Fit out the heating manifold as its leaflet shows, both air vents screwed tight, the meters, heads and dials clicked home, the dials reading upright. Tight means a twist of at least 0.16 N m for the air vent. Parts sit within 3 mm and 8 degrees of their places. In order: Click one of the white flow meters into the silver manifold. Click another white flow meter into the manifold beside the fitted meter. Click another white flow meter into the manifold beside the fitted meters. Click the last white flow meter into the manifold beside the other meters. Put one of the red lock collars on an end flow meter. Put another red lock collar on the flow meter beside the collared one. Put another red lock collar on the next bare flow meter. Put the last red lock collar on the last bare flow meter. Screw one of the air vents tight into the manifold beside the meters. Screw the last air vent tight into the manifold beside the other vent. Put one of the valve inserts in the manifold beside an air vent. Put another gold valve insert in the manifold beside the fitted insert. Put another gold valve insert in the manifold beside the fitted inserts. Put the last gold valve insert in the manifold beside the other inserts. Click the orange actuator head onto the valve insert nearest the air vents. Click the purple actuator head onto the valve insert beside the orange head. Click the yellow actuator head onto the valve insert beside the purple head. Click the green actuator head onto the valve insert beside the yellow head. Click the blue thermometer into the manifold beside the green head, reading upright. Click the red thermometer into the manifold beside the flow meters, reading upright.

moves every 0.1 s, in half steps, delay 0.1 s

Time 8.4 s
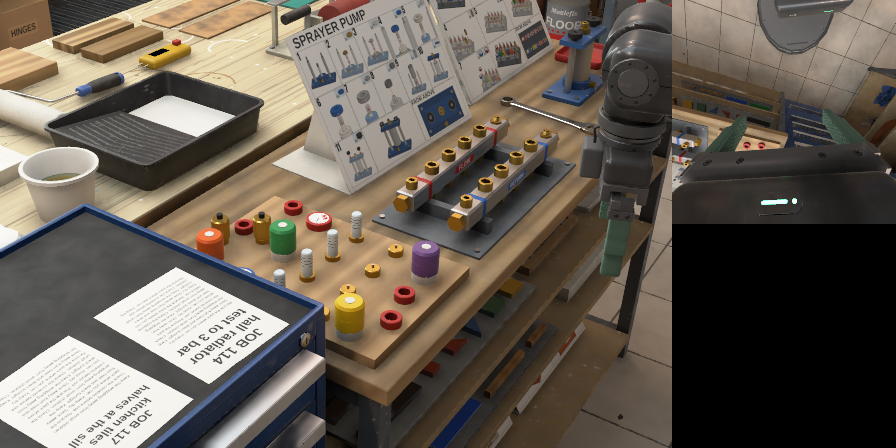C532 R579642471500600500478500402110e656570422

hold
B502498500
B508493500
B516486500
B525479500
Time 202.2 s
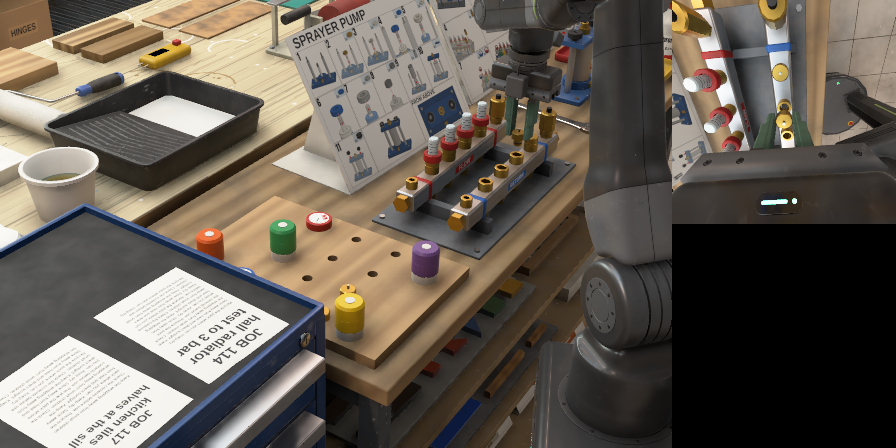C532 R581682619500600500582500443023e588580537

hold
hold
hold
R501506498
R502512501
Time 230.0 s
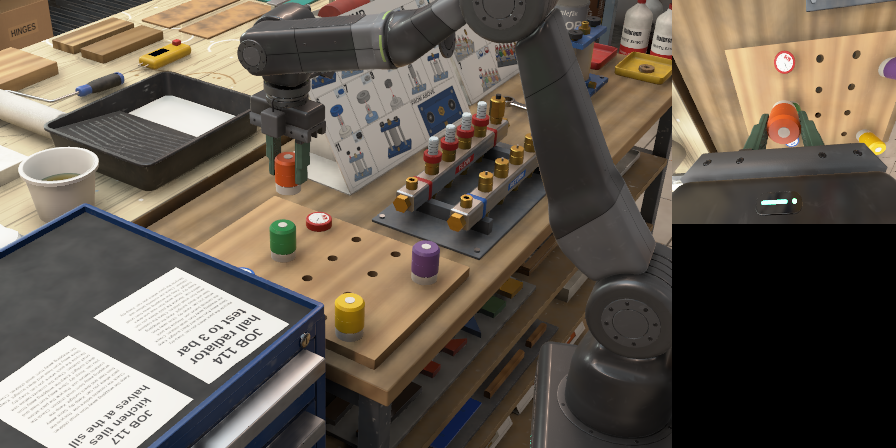C532 R485675571499600500582501442040e554584518

R596486555
R597488554
R597486554
R597486554
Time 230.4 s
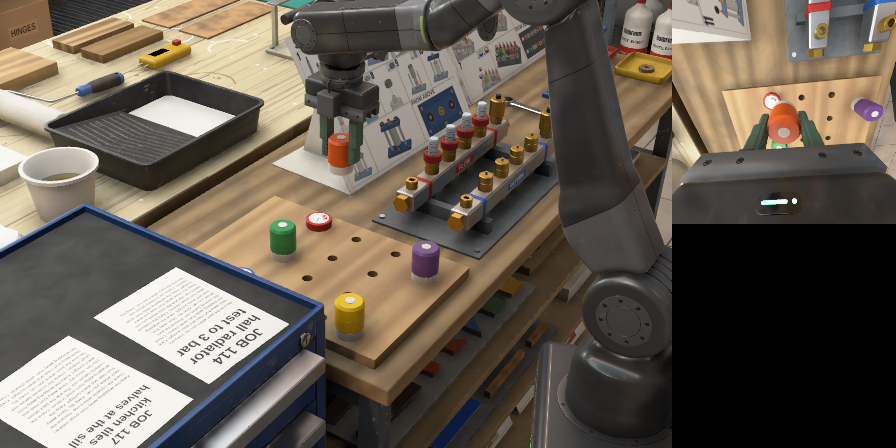C532 R506673583499600500582501442040e565580520

R597486554
R595486553
R598488552
R597488554
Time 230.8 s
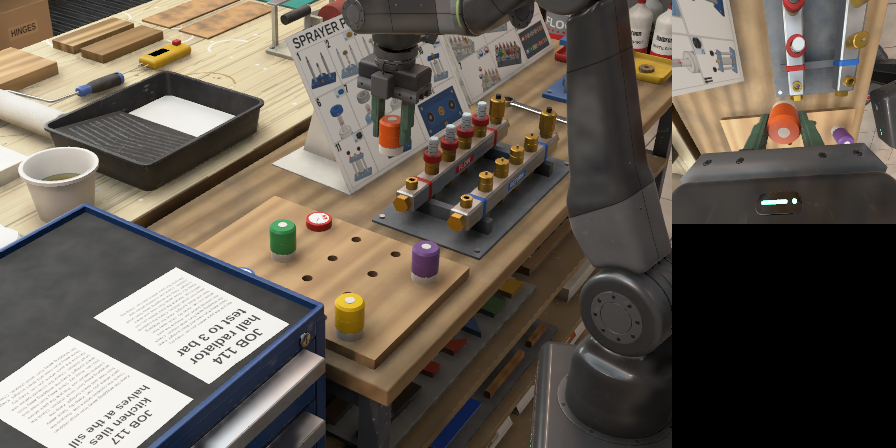C532 R526670595499600500582501442040e574577523

R595486553
R595486553
R595486553
R595486553
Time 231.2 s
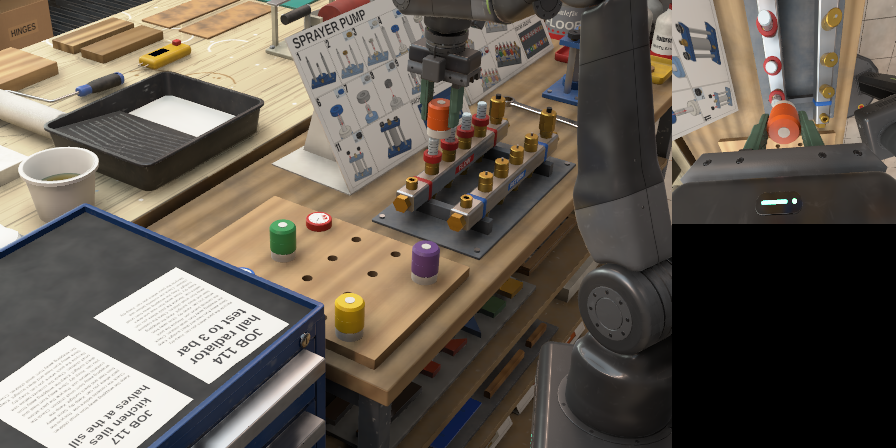C532 R547668607499600500582501442040e580577526

R595486553
R595486553
R595490553
R595498553
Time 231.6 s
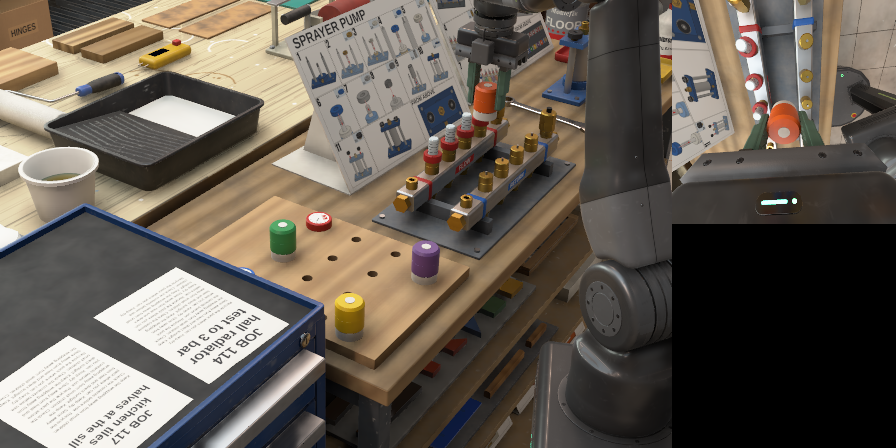C532 R565665617499600500582501442040e586578532

R591510551
R572534541
R549552527
R525552513
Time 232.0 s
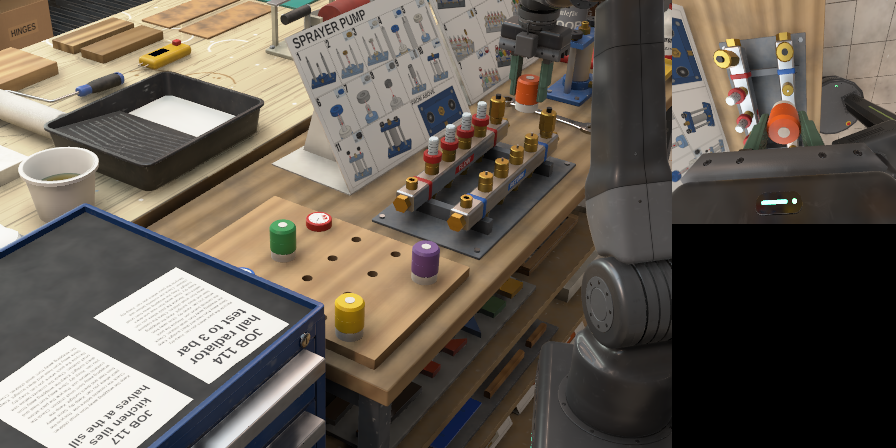C532 R587668629499600500582501442040e590581541

R507542503
R499526497
R499512497
R499504497
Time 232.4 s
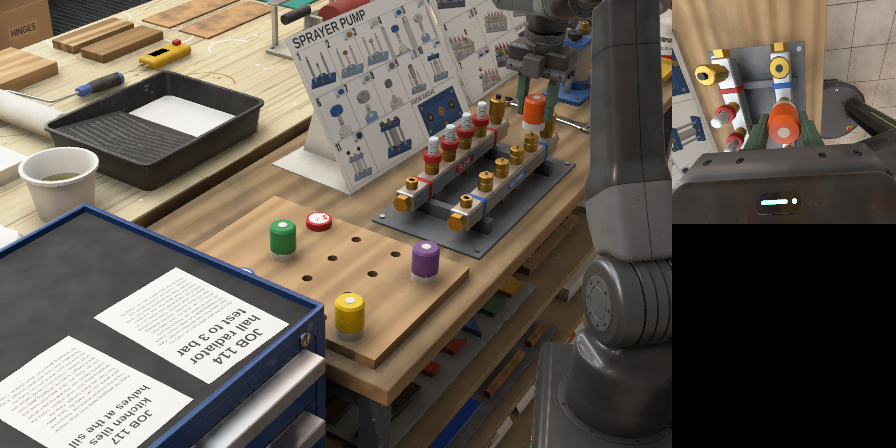C532 R590678631500600500582500442040e591583545

hold
hold
hold
R501504498
R502512496
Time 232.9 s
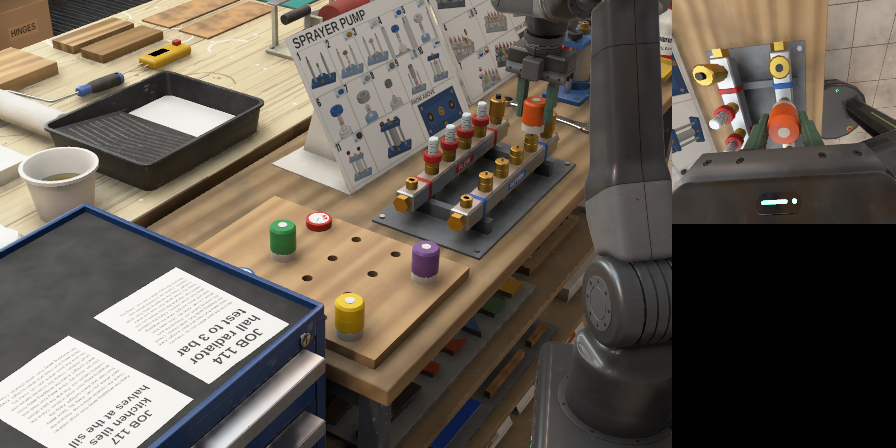C532 R590678631500600500582500442040e590583545

R500516496
R499518497
R498526499
R501532498
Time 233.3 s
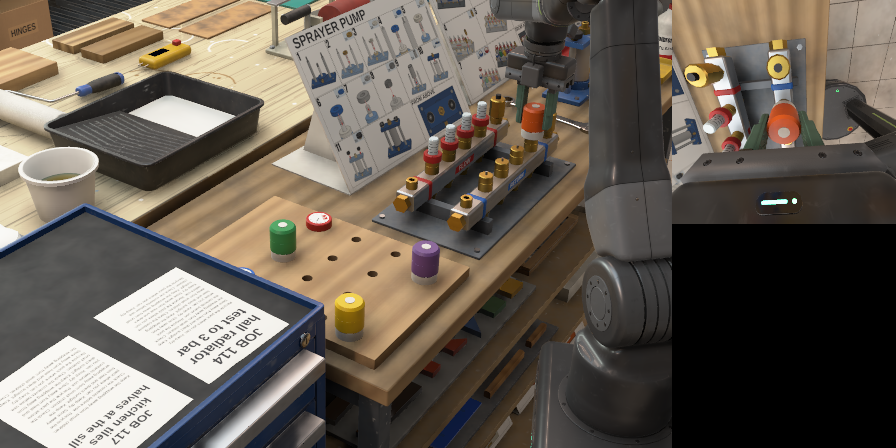C532 R590682631500600500582500442040e590584546

R501530498
R499524497
R499524497
R499524497
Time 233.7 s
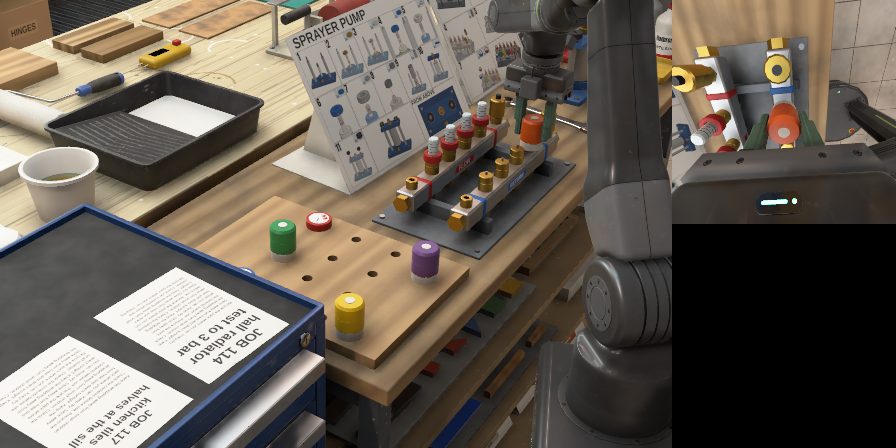C532 R590687631500600501582501442040e590585549

R499522497
R499518497
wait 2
R499506497
R499498497
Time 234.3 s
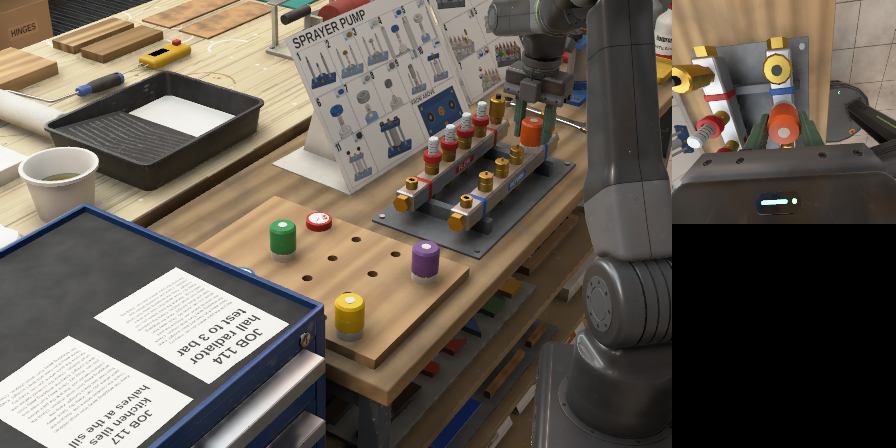C532 R590688631500600501582501442040e590586549

R499494497
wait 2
R499498497500500500514
R499500497
hold
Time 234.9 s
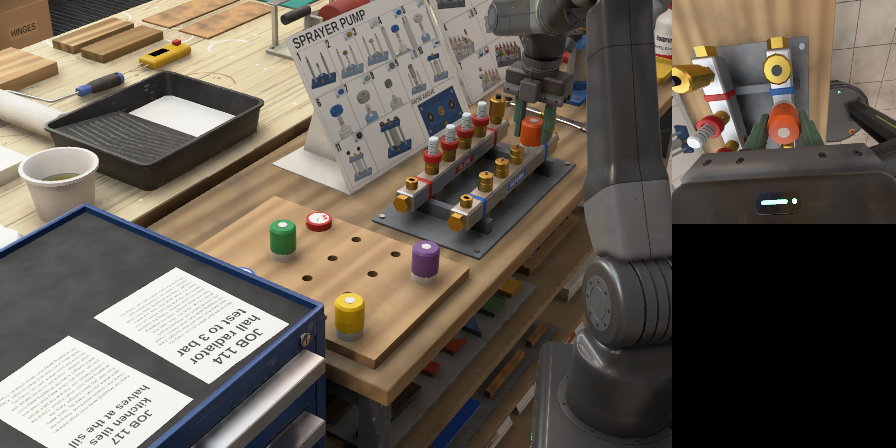C532 R590688631500600501582500442040e590585549

hold
hold
R501500498
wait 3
R501490498
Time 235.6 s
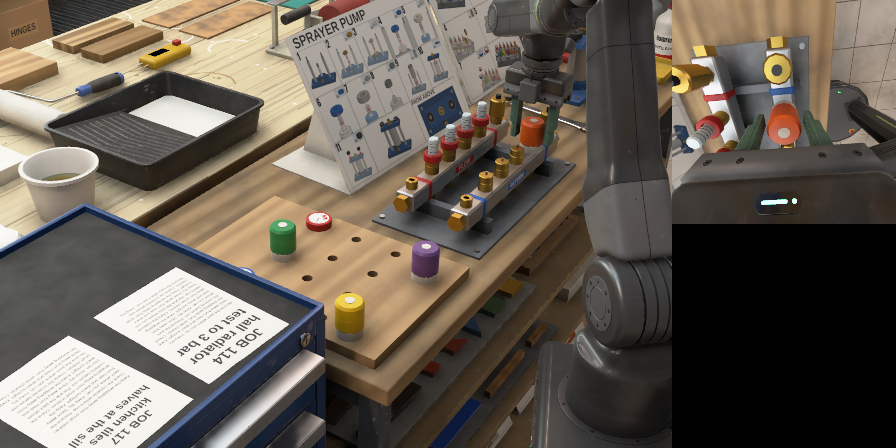C532 R590689631500600500582500442054e590586549

R501474498
R499450497
R499424497
R487418479500500500503
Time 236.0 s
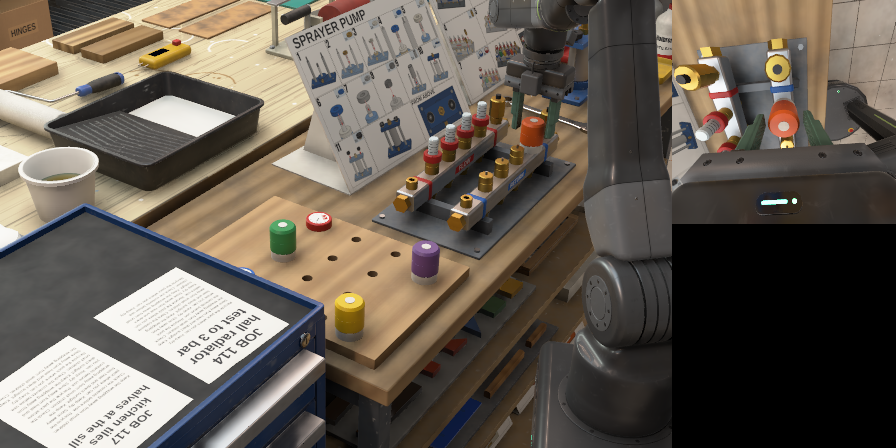C532 R590685631500600500582500442054e590584547

R470432448
R453460422
R445488410
R442508406
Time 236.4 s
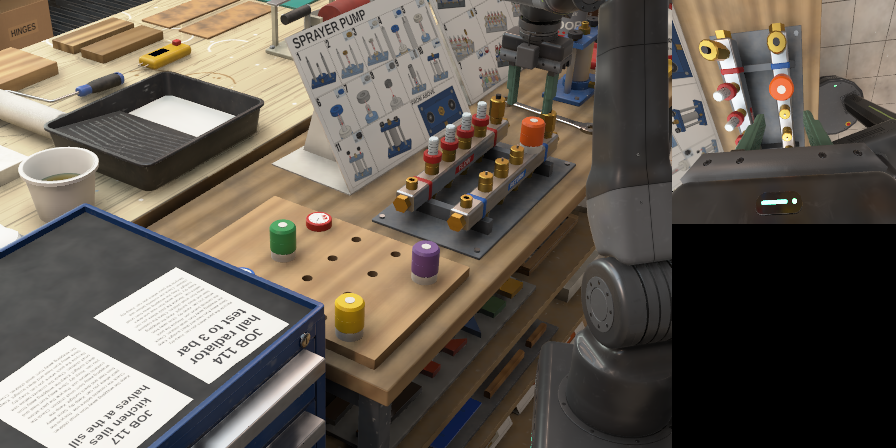C532 R584669621500600501582500442054e590578534

R442514406
R442514404
R442512404
R444512405
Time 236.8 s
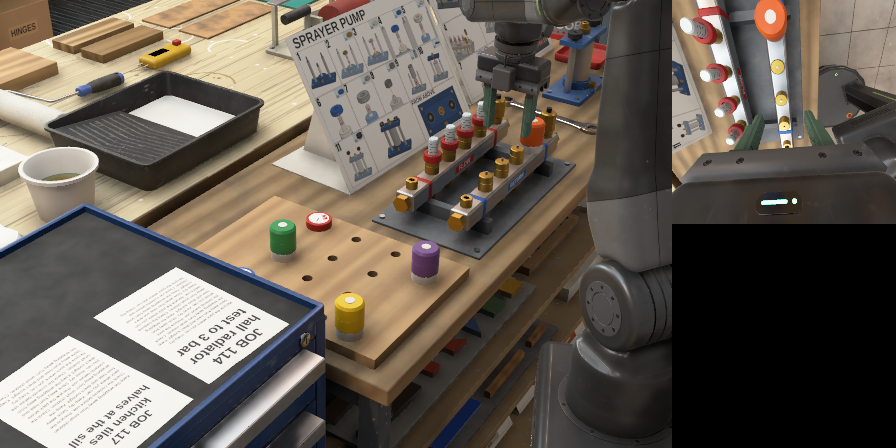C532 R571672602500600501582500442057e590574519

R444514407
R442514406
R442514406
R442512404
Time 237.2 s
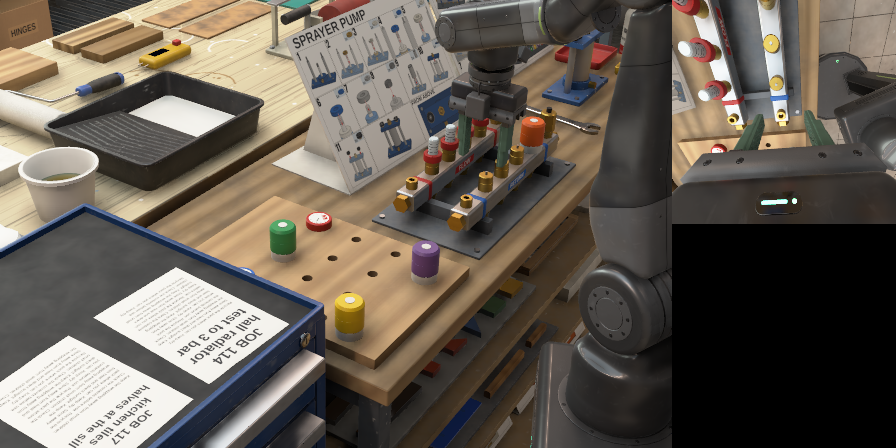C532 R559675582500600501582500442057e592571507

R442512404
R442514406
R442516406
R445522414
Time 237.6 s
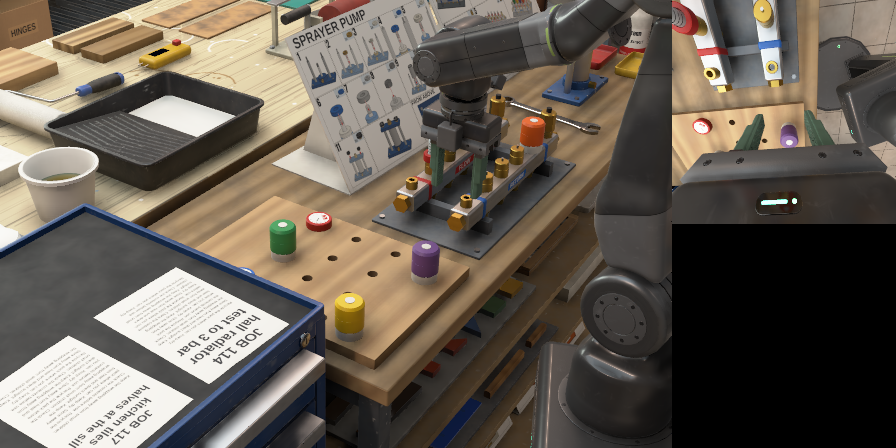C532 R546678561500600501582500442057e595571500

R454530424
R466534447
R481536473
R493530491
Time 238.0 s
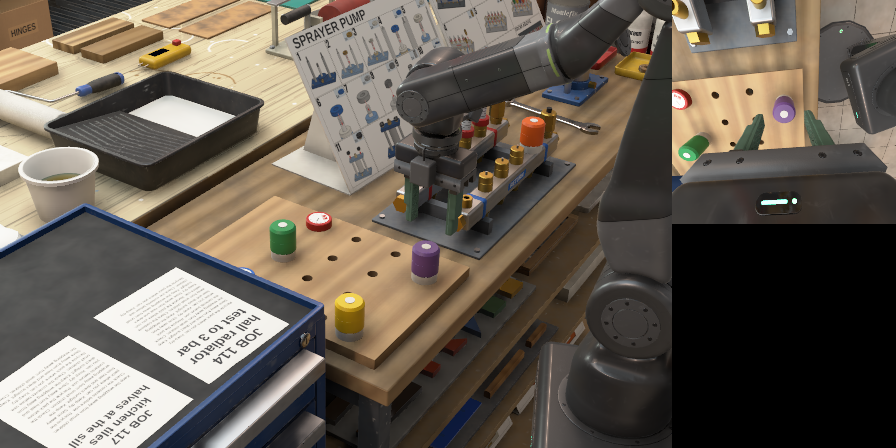C532 R536684546500600501582500442057e594571498

R499518497
R500508500
R500504500
hold
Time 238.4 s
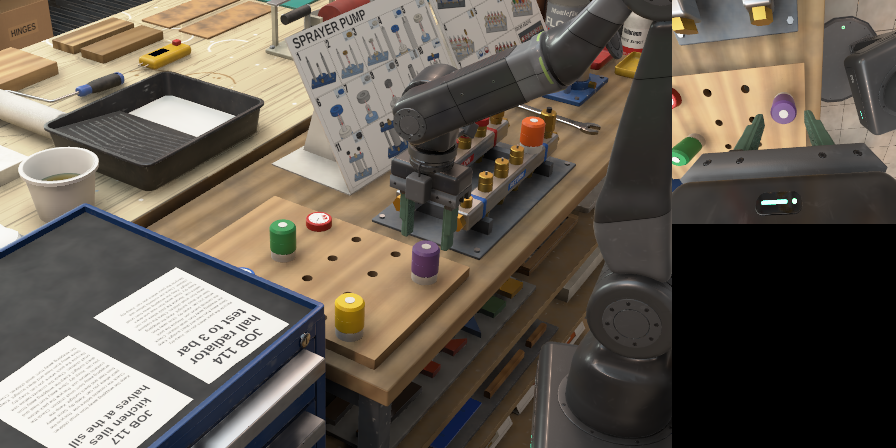C532 R536688545500600500582500442057e591571500

hold
hold
R501506498
R500520500
R500538500
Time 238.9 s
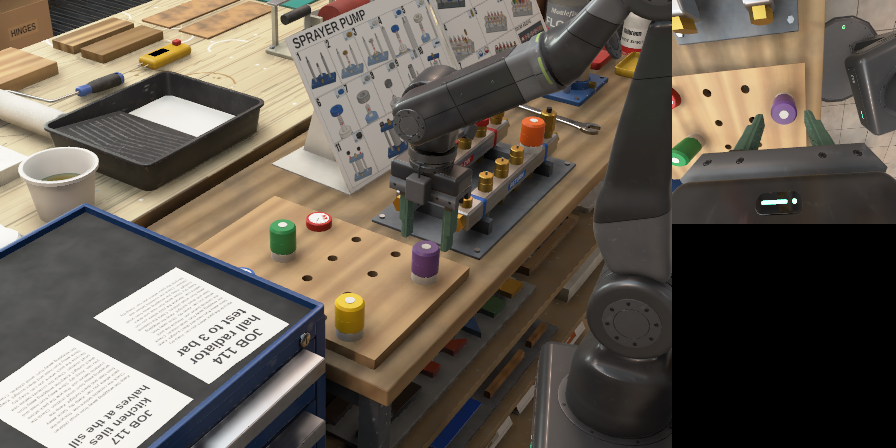C532 R535689545500600500582500442057e590571500

R500550500
R500546500
R502530501
R502514501500498500475
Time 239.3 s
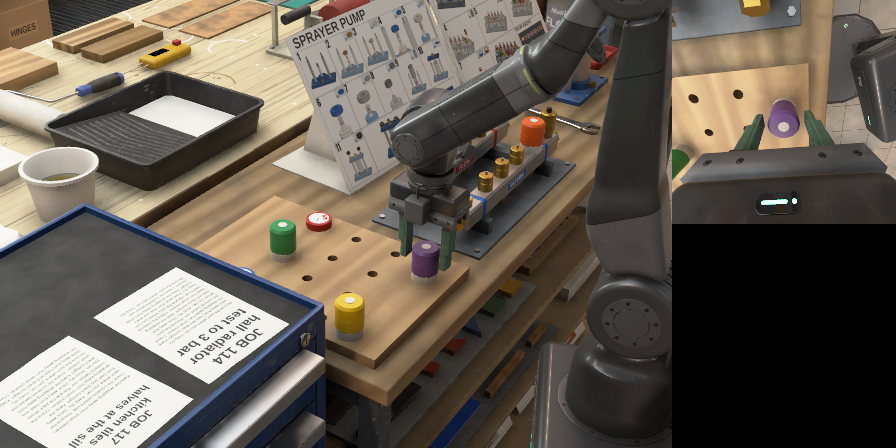C532 R535699545500600500582500442057e583572503

hold
R501500498
hold
hold
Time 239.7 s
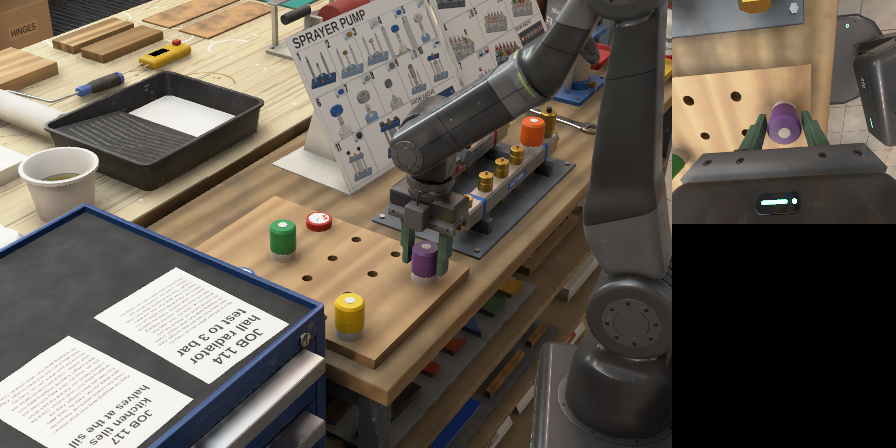C532 R535700545500600500582500443041e581572504

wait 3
R500480500
R502460501
R507434509
R514420523
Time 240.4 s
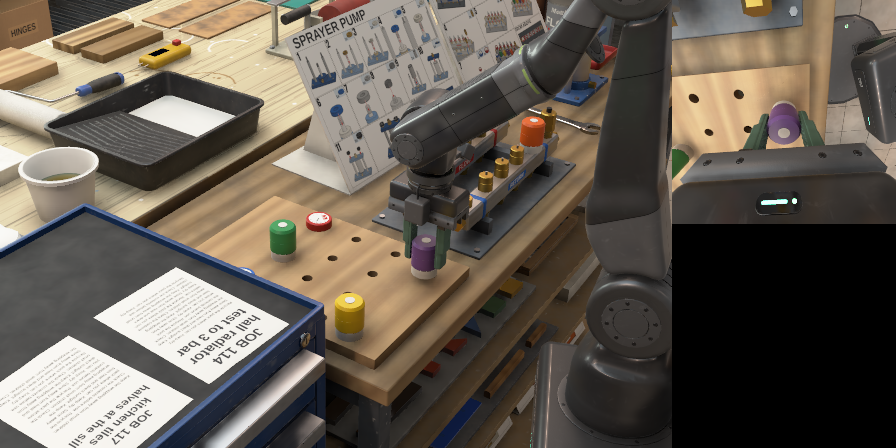C532 R536696545500600500582500443041e585572503

R533430551
R548452577
R556470593
R559478598
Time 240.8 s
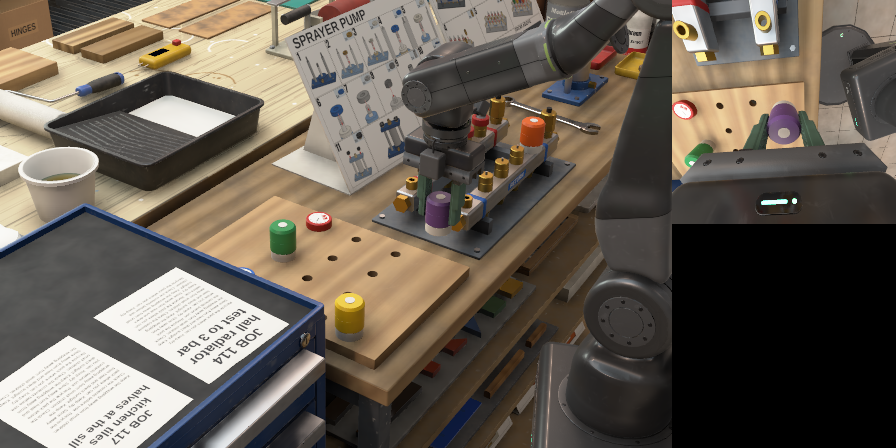C532 R542682555500600500582500443041e594571500

R559482598
R559484596
R559484596
R559484596
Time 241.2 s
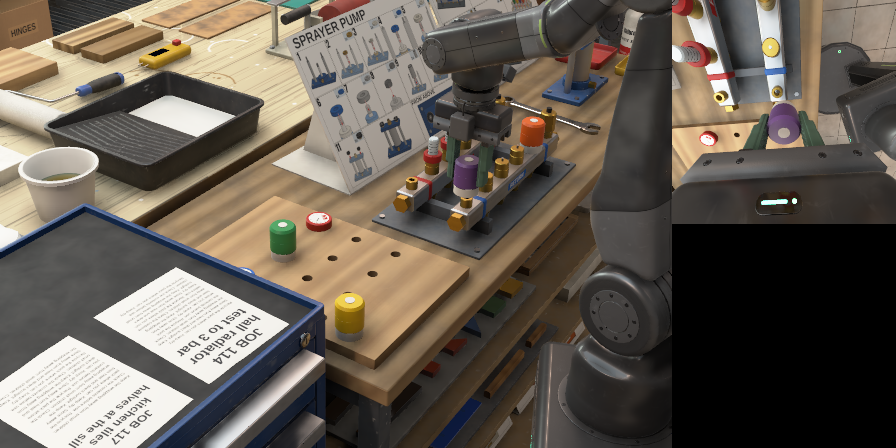C532 R555678576499600500582500443041e592571506

R559482596
R559482596
R559484596
R558488596
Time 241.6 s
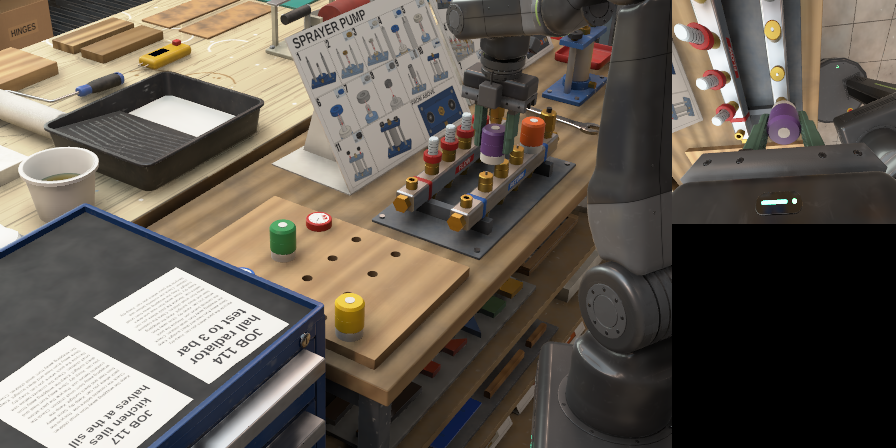C532 R568674596500600500582500443041e590573517

R554494590
R547506578
R532520548
R513530521
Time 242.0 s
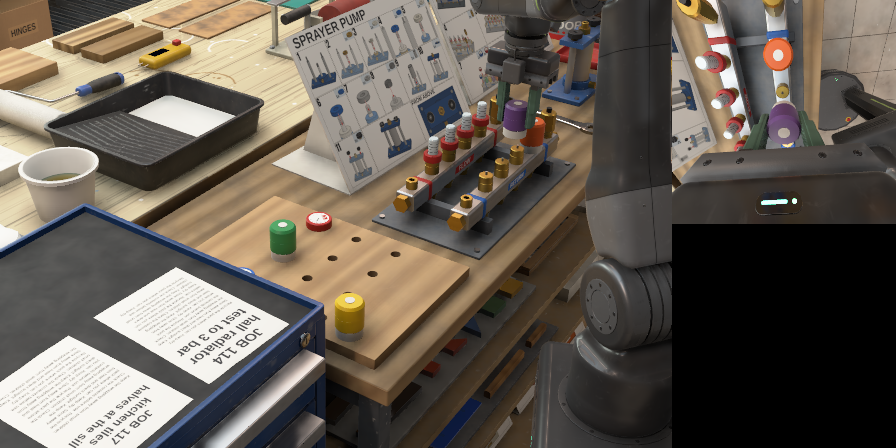C532 R580673616500600500582500443041e589577531

R503524503
R500514500
hold
hold
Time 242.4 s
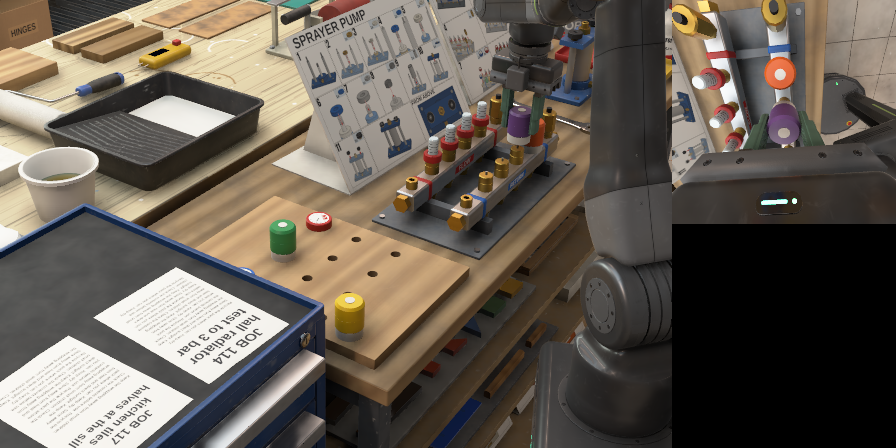C532 R581678619500600500582500443041e589579535

hold
R499504497
R500512496
R501516498
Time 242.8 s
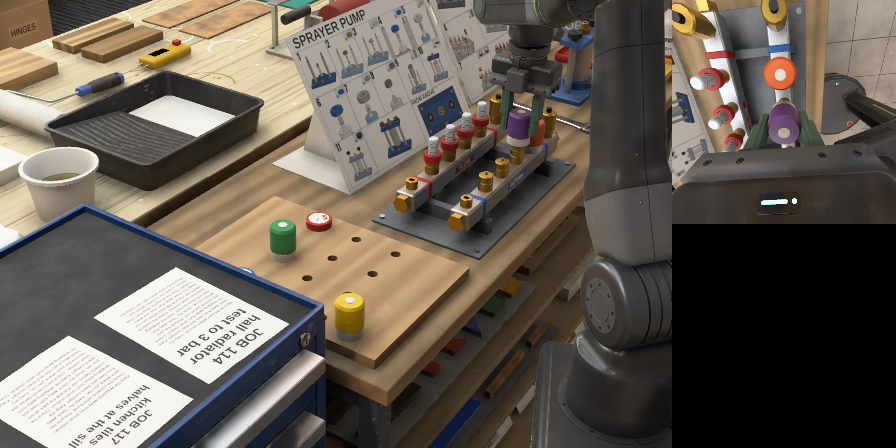C532 R581679619500600500582500443041e589579536

R501518498500502500500
R501528498
R499534497
R499530497
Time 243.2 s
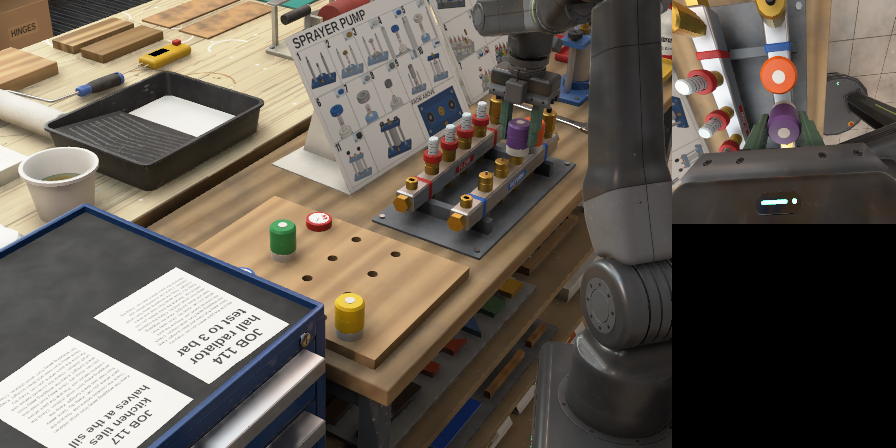C532 R581685619500600500582500442041e588580538

R499524497
R499524497
R499524497
R499522497
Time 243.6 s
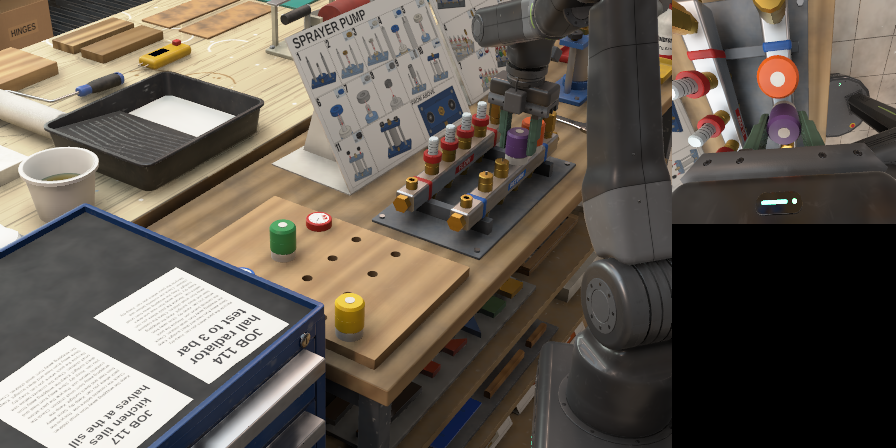C532 R581688619500600501582500442041e587581540

R499518497
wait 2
R499506497
R499498497
R499494497
hold
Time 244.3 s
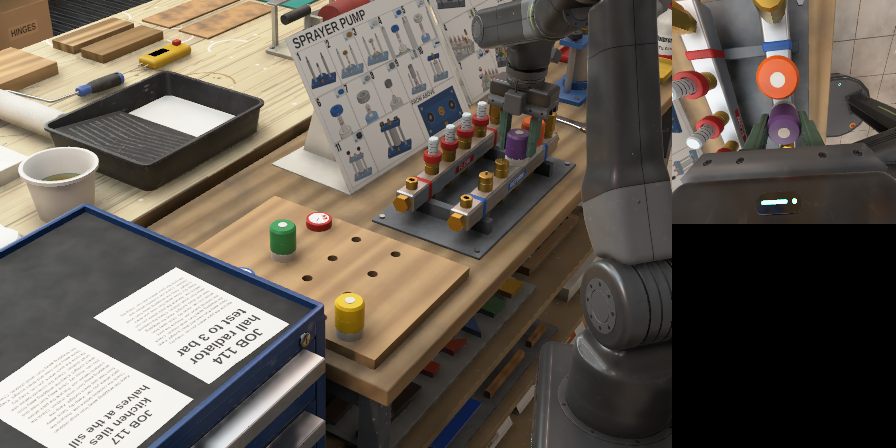C532 R581688619500600500582500442041e587581540

hold
R499498497500500500514
R499500497
hold
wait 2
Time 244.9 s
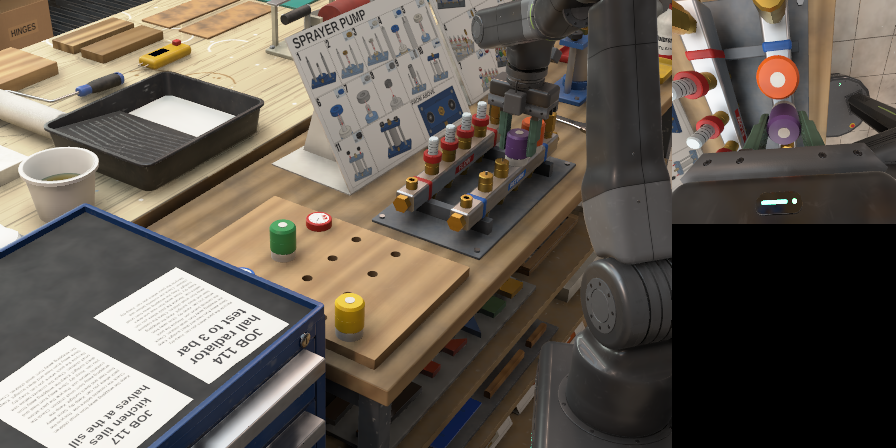C532 R581688619500600500582500442042e587581540

R501500498
hold
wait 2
R501490498
R501476498
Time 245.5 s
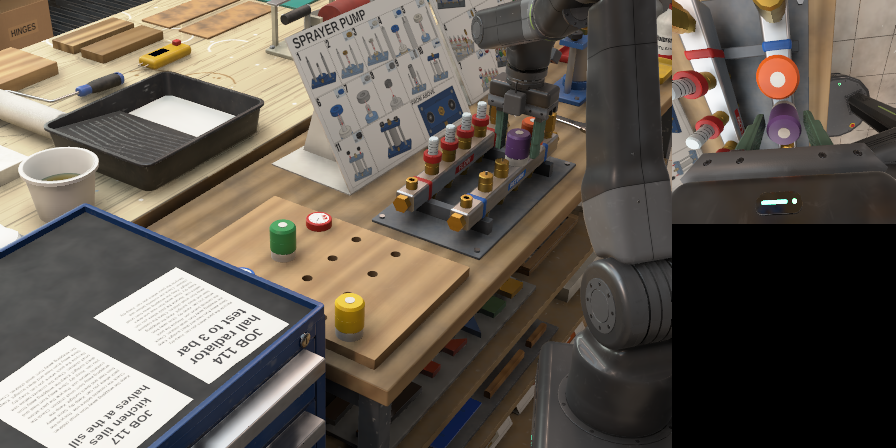C532 R581689618500600500582500442055e587581540

R499452497
R499426497
R491414485500500500503
R477420462
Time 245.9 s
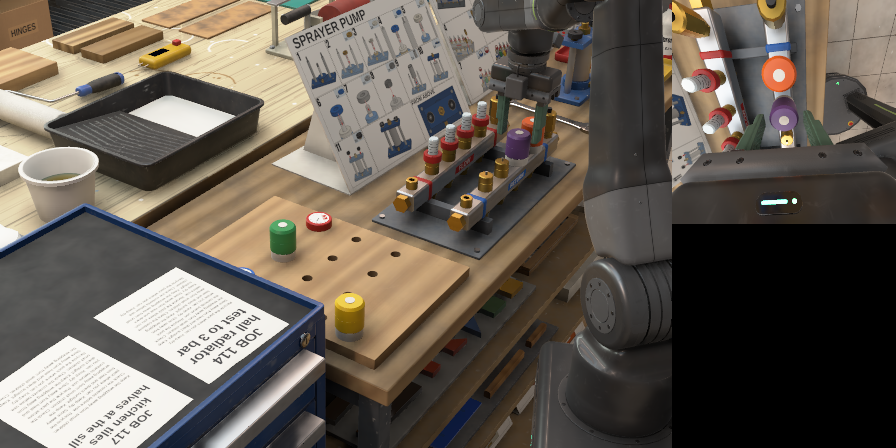C532 R581681618500600500582500442055e589579535

R459444437
R446476421
R441498413
R440508410
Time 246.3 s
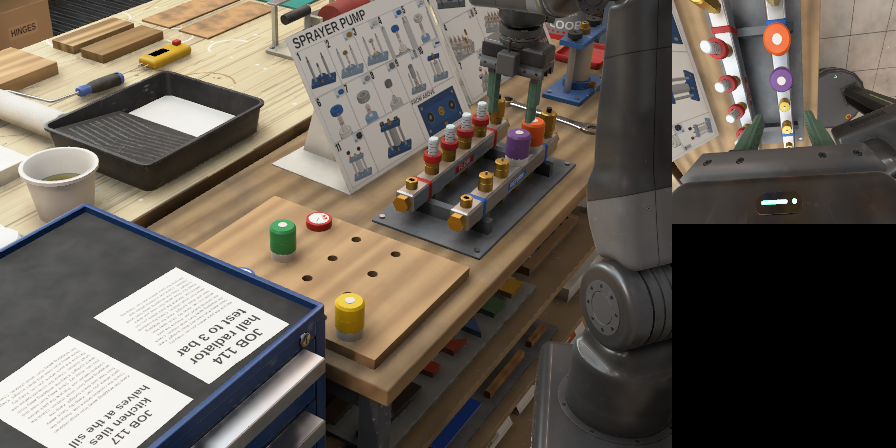C532 R575667609500600501582500442058e590574522

R438512409
R438512409
R441512408
R440512410
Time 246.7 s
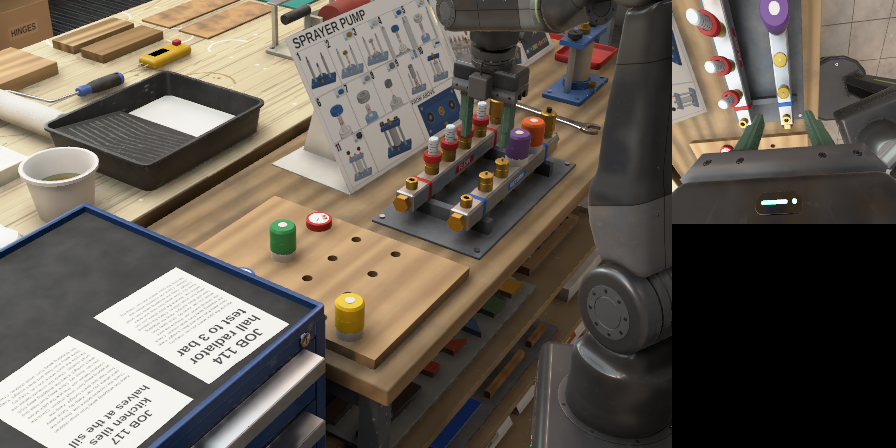C532 R560669588501600501582500442058e591572510

R440512410
R440512410
R438512409
R438512409
